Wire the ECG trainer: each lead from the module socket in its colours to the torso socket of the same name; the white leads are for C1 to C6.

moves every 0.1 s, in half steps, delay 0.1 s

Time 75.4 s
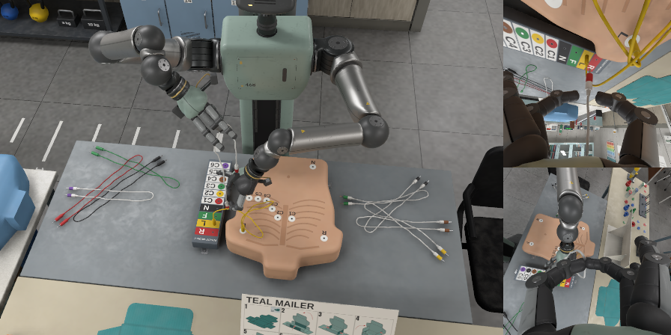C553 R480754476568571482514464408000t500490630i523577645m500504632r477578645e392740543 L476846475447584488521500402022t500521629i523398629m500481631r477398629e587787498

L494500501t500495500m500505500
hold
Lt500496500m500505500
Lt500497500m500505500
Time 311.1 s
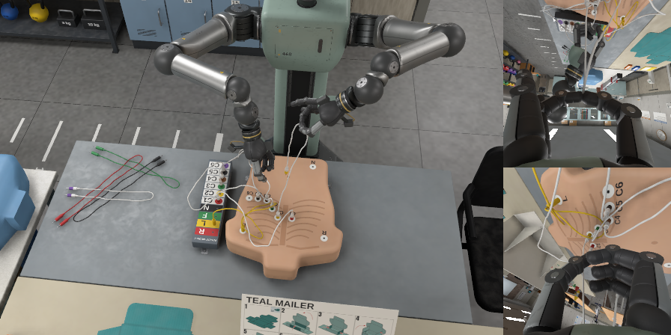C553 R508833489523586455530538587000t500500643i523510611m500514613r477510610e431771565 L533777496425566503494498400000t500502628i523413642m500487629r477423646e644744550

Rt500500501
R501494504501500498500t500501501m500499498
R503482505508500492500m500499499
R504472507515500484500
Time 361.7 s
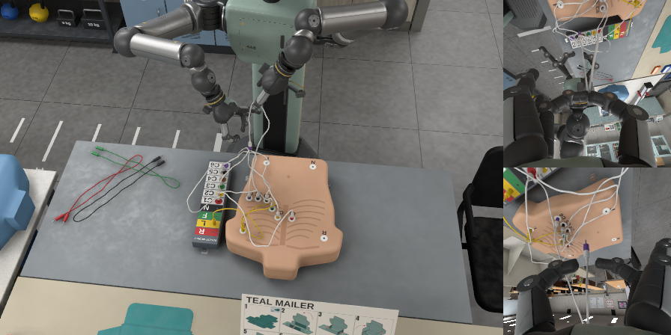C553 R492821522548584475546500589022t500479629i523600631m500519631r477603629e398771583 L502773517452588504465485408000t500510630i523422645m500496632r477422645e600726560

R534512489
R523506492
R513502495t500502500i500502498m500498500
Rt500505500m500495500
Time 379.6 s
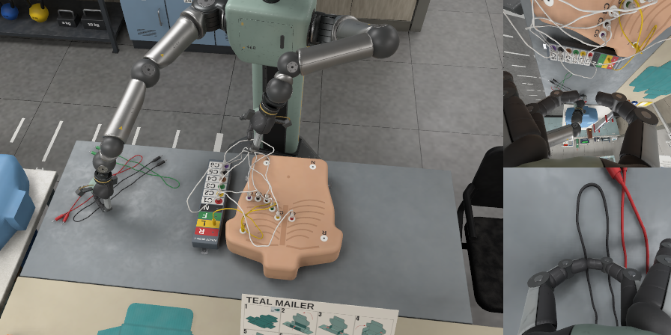C553 R358891498473595484435495576000t500492630i523601631m500505632r477601631e407796575 L495812509460591489506490401022t500521629i523397629m500481631r477398629e594740546

Rt500502496i500498501m500495494r500498501
Rt500493499i500504497m500507498r500503498
Rt500491499i500506495m500511499r500504497
Rt500490500m500512500
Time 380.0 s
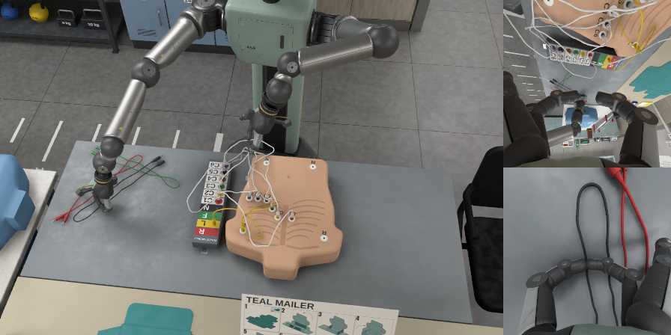C553 R358891498473595484435495576003t500488629i523601631m500509630r477602630e407796575 L495812508460591489506490401022t500521629i523397629m500481631r477398629e594740546

Rt500493500m500507500
Rt500495500m500503500
hold
R503500503t500499500
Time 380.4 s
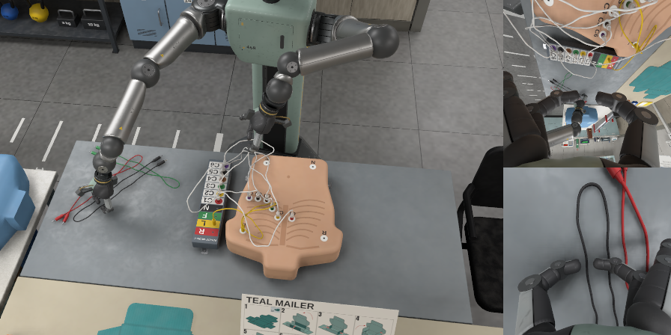C553 R358891498473595484435495576017t500481628i523603629m500516630r477603629e407796575 L495812509460591489506490401022t500521629i523397629m500481631r477398629e594740546

R503504503t500501501
R503504505t500505501m500497500
R501504506m500495500
hold
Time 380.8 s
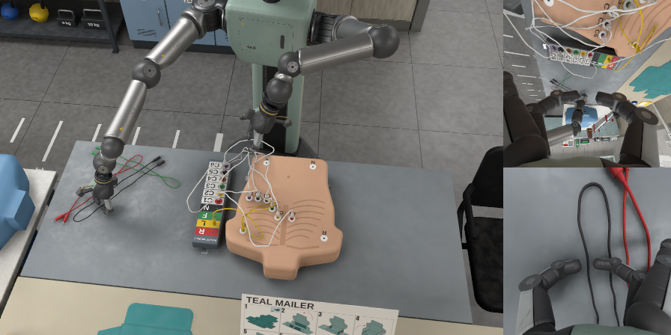C553 R358891498474595483435495576012t500484628i523603629m500514630r477602629e407797575 L495812509460591489506490401022t500521629i523397629m500481631r477398629e594740546

Rt500503501m500495500
Rm500495500
Rt500502501m500495500
Rt500503501m500495500
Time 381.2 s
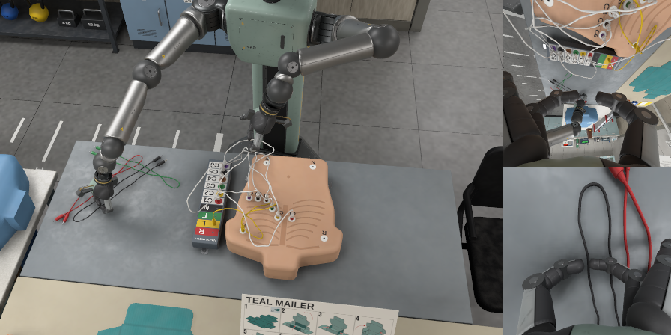C553 R358891498474595483435495576003t500487628i523603629m500508630r477603629e407797575 L495812509460591489506490401022t500521629i523397629m500481631r477398629e594740546

Rt500503501m500495500
Rt500503501m500495500
Rt500503501m500495500
Rt500503501m500495500
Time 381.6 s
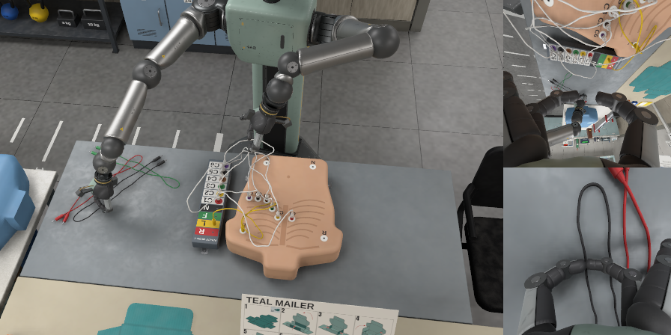C553 R358891498473595483435495576000t500490628i523603629m500504631r477602629e407797575 L495812509460591489506490401022t500521629i523397629m500481631r477398629e594740546

Rt500504501m500498500
Rt500502499i500499501m500495497
Rt500507496i500496504m500487492r500497502
Rt500511492i500494505m500481485r500494505
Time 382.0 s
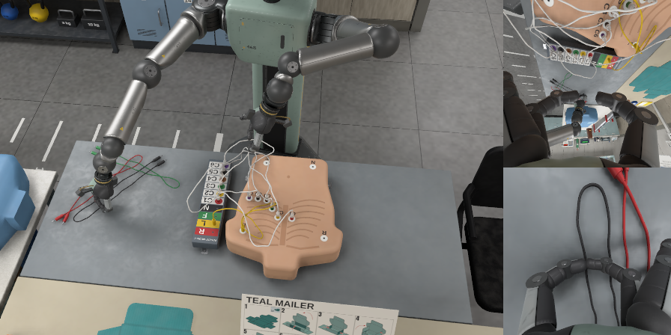C553 R358891498473595483435495576000t500490629i523602630m500504631r477602630e407797575 L495812509460591489506490401022t500521629i523397629m500481631r477398629e594740546

Rt500512492i500494505m500480485r500492507
Ri500492506r500491507
Ri500494504r500491507
hold
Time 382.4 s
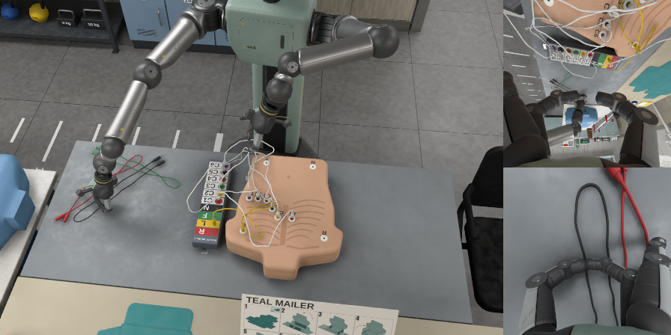C553 R358891498473595484435494576000t500490629i523590639m500504631r477599633e408797574 L495812509460591489506490401022t500521629i523397629m500481631r477398629e594740546

Ri500499500r500493505
hold
R503496503i500503498
R503478505
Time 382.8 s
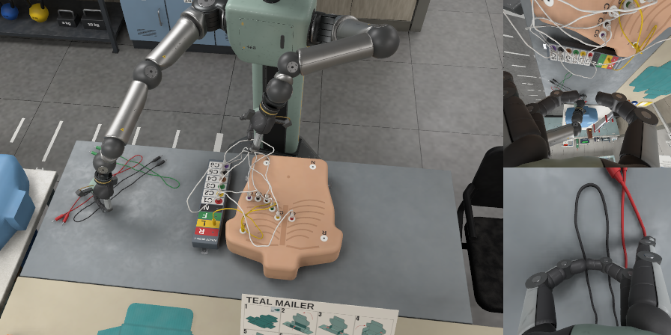C553 R358890498473595484435494576000t500490629i523585643m500504631r477596635e408797574 L495812508460591489506490401022t500521629i523397629m500481631r477398629e594740546

R503460505m500480484r500494505
R503448505t500511493m500482486r500493504
R506442509t500507495i500503498m500487491r500493504
R509440512t500506497m500489493r500494504
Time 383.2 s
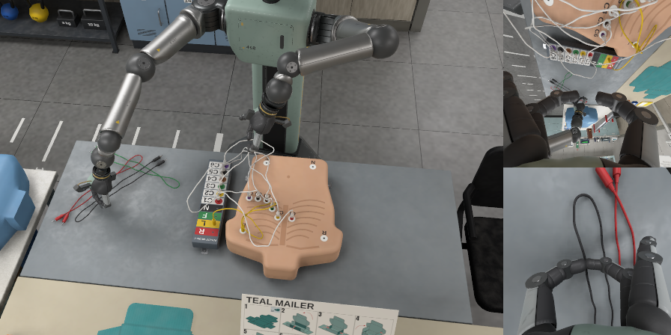C553 R358880499473595483435495576000t500490629i523585642m500504631r477587641e402788578 L495812509460591489506490401022t500521629i523397629m500481631r477398629e594740546

R514432515500500498500r500493504
R519424520r500494503
R525416525r500497501
R530414530r500498501
